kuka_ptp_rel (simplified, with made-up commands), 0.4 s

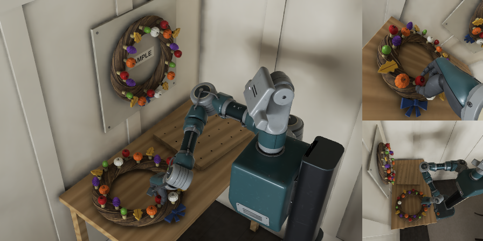R joints 84 14 -113 119 44 -98 132, 423 38 80, 2 -1 -100, 93 -35 3, 18, tips 15 24 125, 15 69 126, 6 45 65, -10 42 58, -21 41 53. Torso joints 653. Base. Camera -247 903 1317, 43 -65 -62, -83 -56 0

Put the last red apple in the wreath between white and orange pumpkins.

PTP_REL {A1 0.46, A2 0.15, A3 0.73, A4 0.66, A5 0.69, A6 -0.64, A7 -0.15}
GRIP(26.7)
SET_thumb({thumb_x -0.3, thumb_y -7.8, thumb_z 0.1})
SET_index({index_x 0.1, index_y 8.0, index_z 0.1})
SET_middle({middle_x 0.0, middle_y -1.0, middle_z 3.1})
SET_ring({ring_x -0.2, ring_y 0.1, ring_z 1.9})
SET_little({little_x -0.4, little_y -0.5, little_z 1.3})
